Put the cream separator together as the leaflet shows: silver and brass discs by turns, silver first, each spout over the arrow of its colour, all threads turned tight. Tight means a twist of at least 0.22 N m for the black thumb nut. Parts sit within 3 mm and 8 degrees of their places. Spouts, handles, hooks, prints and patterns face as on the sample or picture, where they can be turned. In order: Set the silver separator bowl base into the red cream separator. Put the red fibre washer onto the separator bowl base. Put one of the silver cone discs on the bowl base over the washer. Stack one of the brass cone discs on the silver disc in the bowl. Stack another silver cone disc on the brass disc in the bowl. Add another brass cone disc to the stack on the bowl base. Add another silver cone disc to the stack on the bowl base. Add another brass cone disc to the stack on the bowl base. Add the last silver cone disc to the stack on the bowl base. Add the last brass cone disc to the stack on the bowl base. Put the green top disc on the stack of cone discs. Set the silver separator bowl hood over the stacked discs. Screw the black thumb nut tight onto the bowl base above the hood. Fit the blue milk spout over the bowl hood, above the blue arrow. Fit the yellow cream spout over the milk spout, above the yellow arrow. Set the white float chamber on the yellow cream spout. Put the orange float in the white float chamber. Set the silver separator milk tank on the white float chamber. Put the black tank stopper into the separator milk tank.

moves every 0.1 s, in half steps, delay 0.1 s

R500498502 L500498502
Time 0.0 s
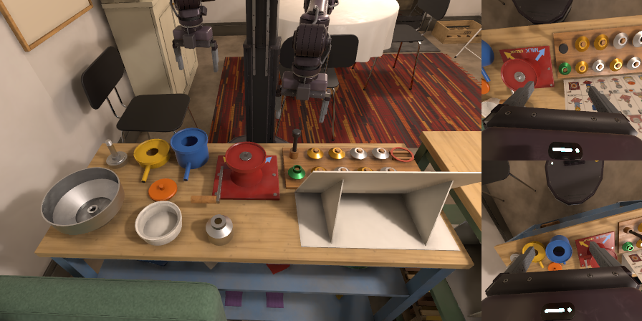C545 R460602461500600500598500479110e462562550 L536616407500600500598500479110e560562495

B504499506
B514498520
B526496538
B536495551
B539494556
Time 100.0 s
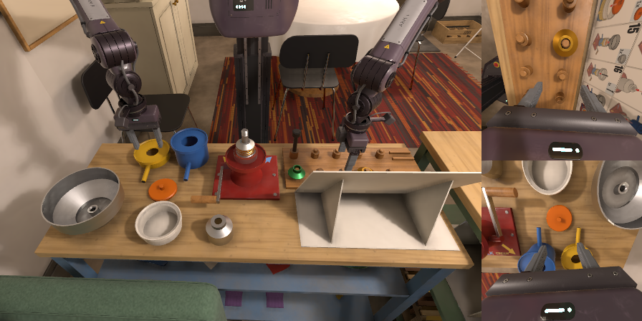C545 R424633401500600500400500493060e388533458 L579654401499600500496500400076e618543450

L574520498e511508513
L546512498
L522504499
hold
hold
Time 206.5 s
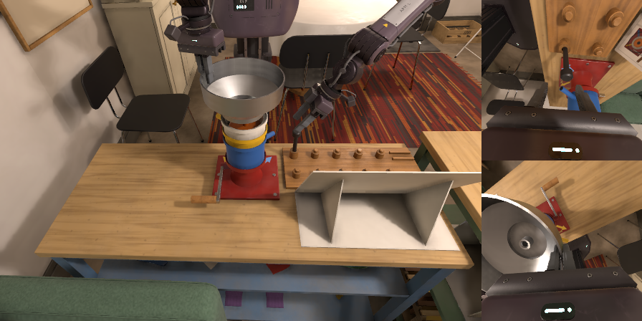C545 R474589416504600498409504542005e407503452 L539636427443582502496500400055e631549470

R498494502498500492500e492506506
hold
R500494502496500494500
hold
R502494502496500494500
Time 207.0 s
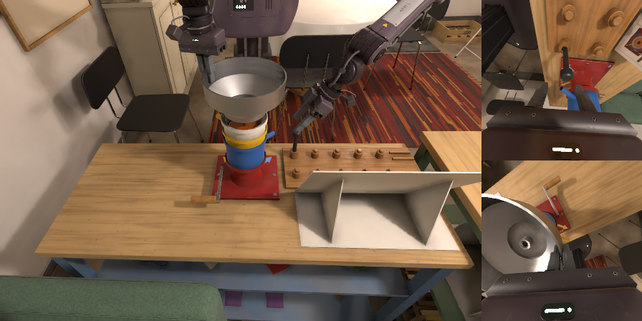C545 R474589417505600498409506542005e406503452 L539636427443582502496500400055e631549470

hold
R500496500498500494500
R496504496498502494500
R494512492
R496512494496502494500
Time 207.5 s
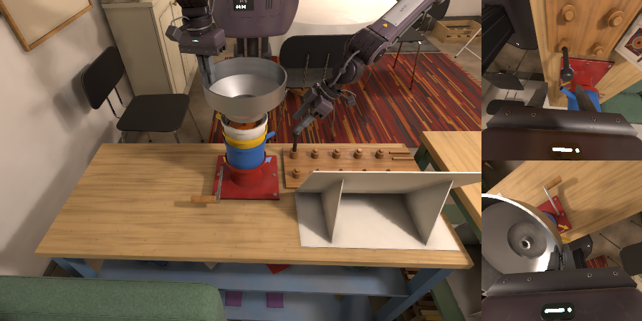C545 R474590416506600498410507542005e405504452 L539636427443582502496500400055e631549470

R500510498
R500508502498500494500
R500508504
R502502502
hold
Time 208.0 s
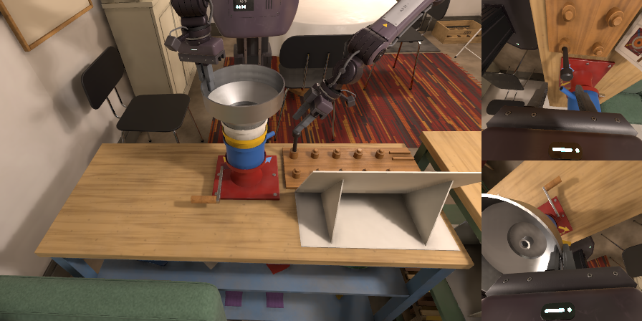C545 R474594415507600497410508543005e405506451 L539636427443582502496500400055e631549470

hold
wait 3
R498496502
hold
hold
hold
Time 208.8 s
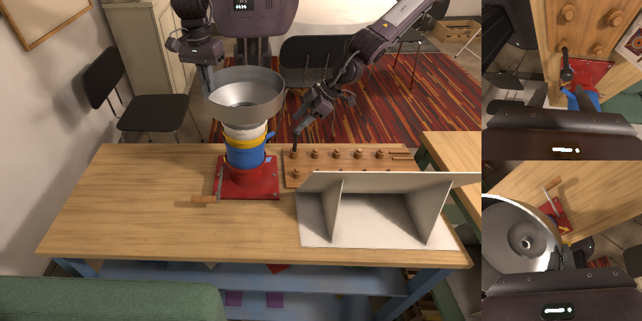C545 R474595415508600497410508543005e404507451 L539636427443582502496500400055e631549470

R500500502500500500523 L496520500
L496542498
L498548500
L498540502e489510481
R498500504 L498522502498500498500
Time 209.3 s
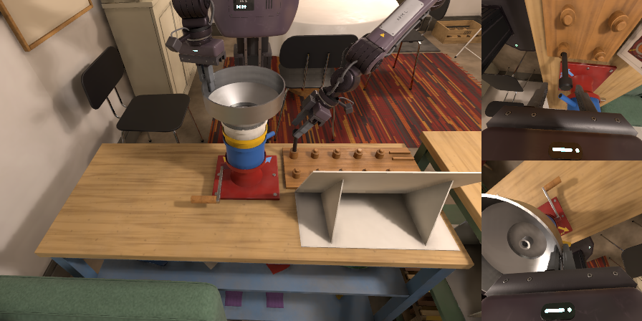C545 R474595415506600497410507543010e405506451 L538643427443582502496500400055e630551468

hold
hold
L500498502500500500463
hold
hold
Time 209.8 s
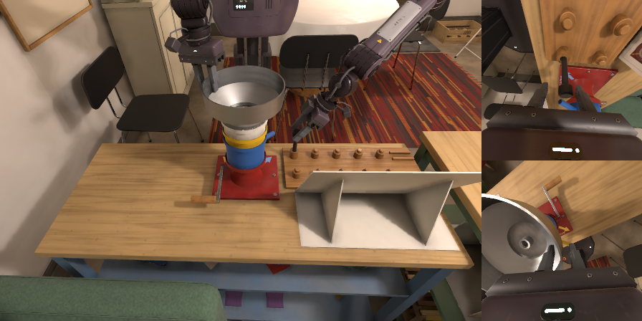C545 R474595415508600497410508543028e405507451 L538646427444583502496500400055e629552466

hold
hold
hold
hold
hold
R500468502500500500540 L500472502
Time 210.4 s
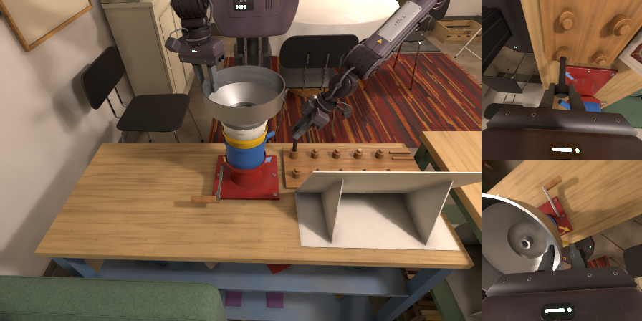C545 R474595415508600497410508543028e405507451 L538646427444583502496500400027e629552466

R494438500500500500540 L500442502
R472434491500500500540e492474530 L496414500
R445450475500500500540e490470540 L490398497
R416480458500500500540e480488535 L482390495
R397512447500500500540e473514521 L478390491
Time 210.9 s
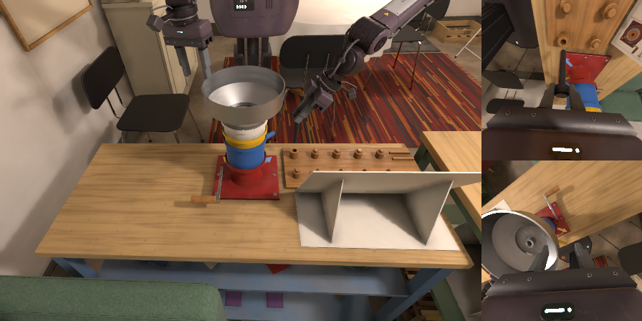C545 R466582411508600497410508543059e403501458 L537626426444583502496499400027e631546470

R391540444500500500540e472530509 L477392489
R396556449500500500536e472540499 L476392491
R408562455 L478390493
R422558464 L478390493
R445542475498500502500 L480392493
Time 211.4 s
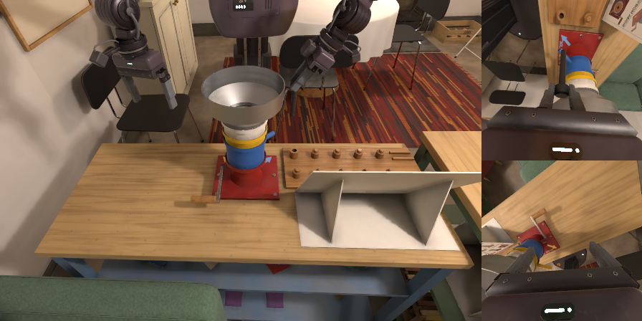C545 R438595396508600498410508543109e395509461 L531596423444583502496500400027e630538468

R467526484 L480392493e483458477
R484512491 L480390493e479452477
L480392491500500502500
L480396491
L478406491
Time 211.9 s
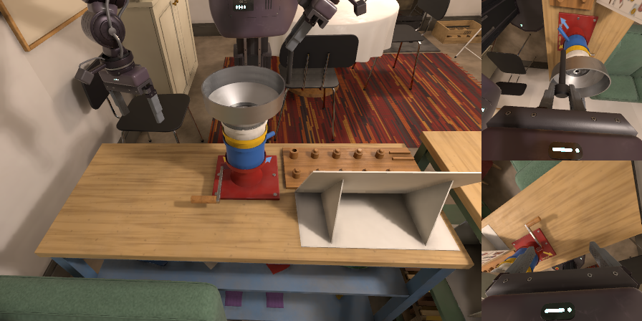C545 R432600393508600497410508543109e394512460 L526566420444583502496500400027e626527462

L471436488
L463470484
L455498480
L449518475e464492462
L439538471e456498456
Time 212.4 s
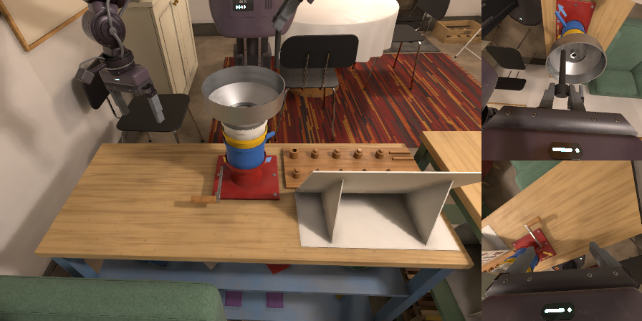C545 R432600393508600497410508543109e394512460 L515556415444583502496500400027e617519454

L430552466e449508447
L430556468e449514449
L437550471e450512457
L457536480
L475524489
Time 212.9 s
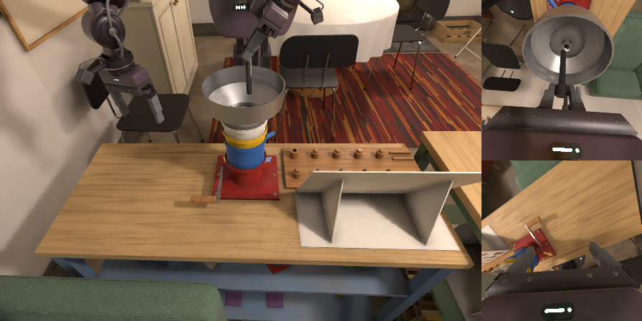C545 R431600393508600497410508543109e394512460 L497569407444583503496500400027e604520442

L490510497
L500502502
hold
hold
hold
hold
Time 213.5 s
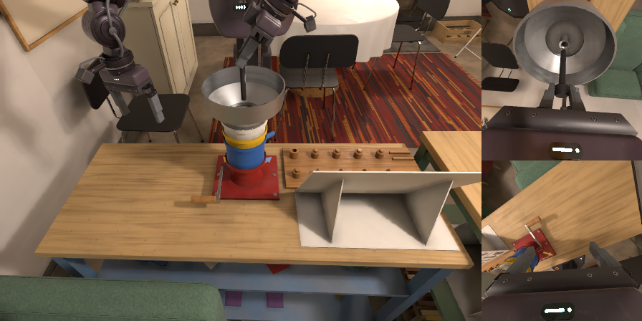C545 R432600393508600497410508543109e394512460 L495571405444583502496500400027e601522439

hold
L504498504
hold
L504498502
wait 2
L502518502
L502534500
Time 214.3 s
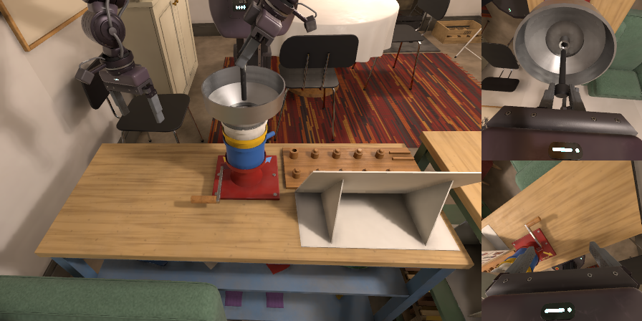C545 R432600393508600497410508543109e394512460 L495571405444583502496500400027e601522439

L502536500
L502528502
L502522504
R502498504 L502520504
L504520504
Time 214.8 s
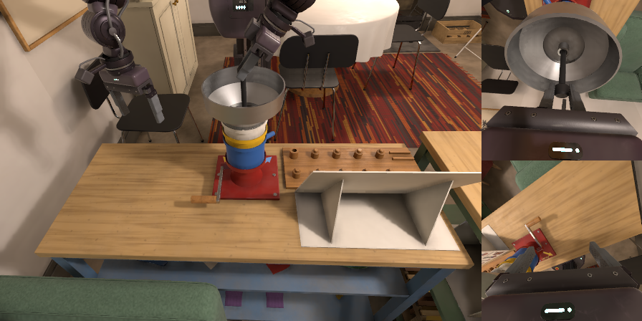C545 R432600393508600497410508543109e394512460 L495580405443582502496500400027e602526438

L504524504
L504526502
L502524502
L502516502
hold
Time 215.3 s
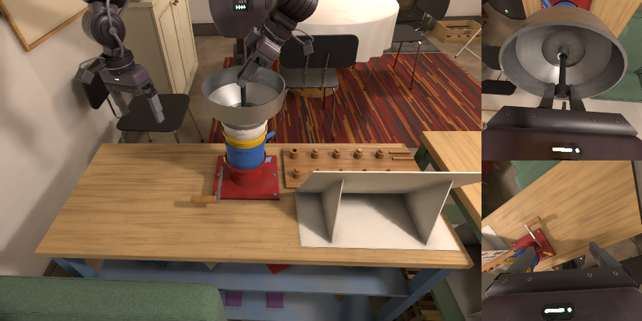C545 R432600393508600497410508543109e394512460 L495584405443582502496500400027e602528438

L504508504
hold
L502498502500500500500
hold
hold
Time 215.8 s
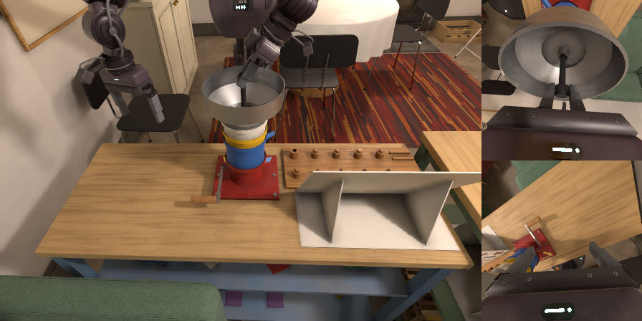C545 R432600393508600497410508543109e394512460 L495584405443582502496499400027e602529438

hold
L502500502500500500529
hold
hold
hold
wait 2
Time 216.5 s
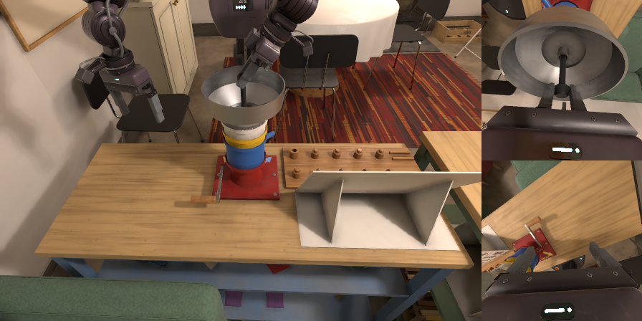C545 R432600393508600497410508543109e394512460 L495584405443582502496500400036e602529438

hold
hold
hold
hold
L518480503500498498500
L536462502
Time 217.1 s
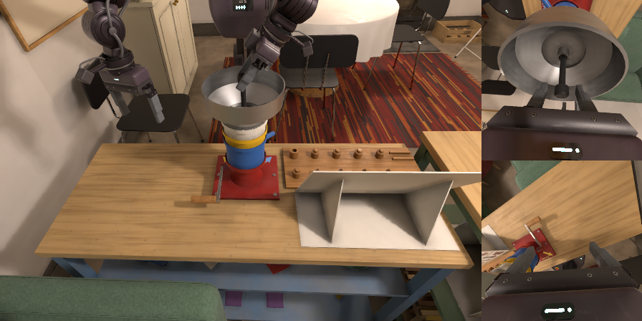C545 R432600393508600497410508543109e394512460 L495584405443582502496500400056e602529438

L552450505
L568446507500500500540
L586458510500500500540
L601474515500502500540e561498557
L607484517500502500540e563500565
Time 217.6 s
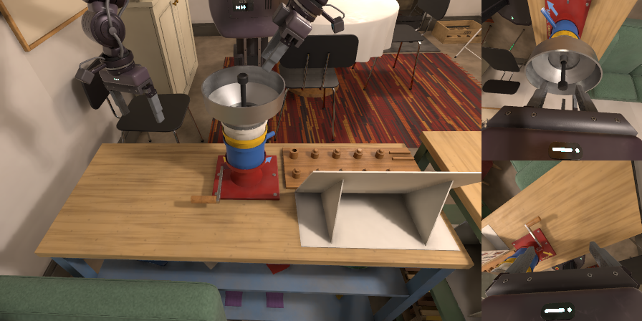C545 R432600393508600497410508543109e393512460 L513572406444583501497500400056e612525447

L601486517500500500540
L581490514500500500540
L556494511500500500540
L528498505500500500540
L508498502500500500540
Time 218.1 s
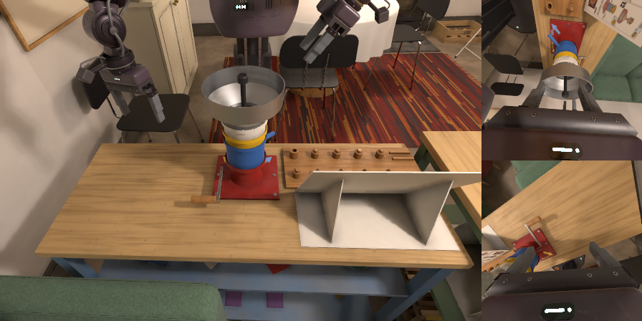C545 R432600393508600497410508543109e394512460 L535569409443582501497499400074e626527462

L500500502500500498529
hold
hold
hold
hold
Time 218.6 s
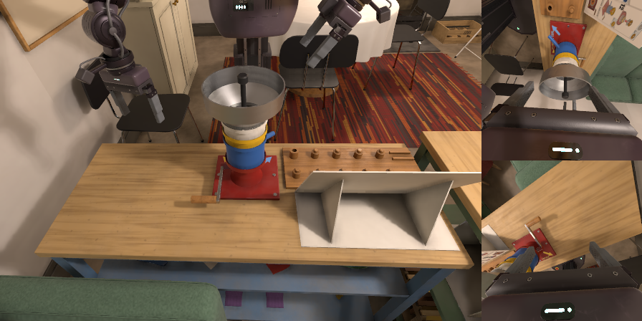C545 R432600393508600497410508543109e394512460 L536570409444583501497499400110e626527463

hold
hold
hold
L498498502
hold
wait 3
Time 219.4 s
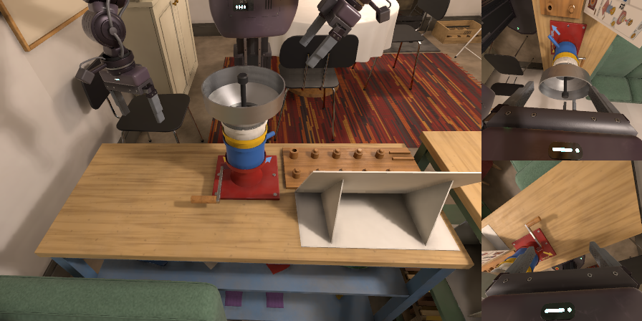C545 R432600393508600497410508543109e394512460 L535569409444583501497499400110e626527462

hold
hold
hold
hold
hold
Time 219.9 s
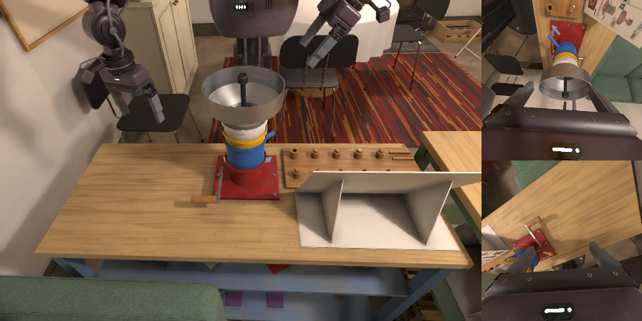C545 R432600393508600497410508543109e394512460 L535570409444583501497499400110e626527462

done
